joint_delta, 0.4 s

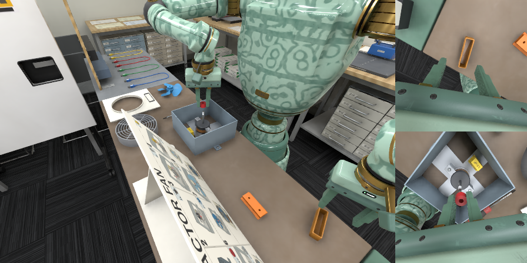R joints 91 33 -95 121 -131 103 8, 377 -100 136, -1 0 -100, 74 -67 -1, 21. L joints 108 71 -123 113 -119 80 29, 407 372 89, 0 0 -100, 16 -99 0, 56. Torso joints 326. Base. Camera 759 293 491, -50 -55 -67, -74 68 -1

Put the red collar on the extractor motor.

R491488497486493491503480 L500500500499501499499500 B500500500
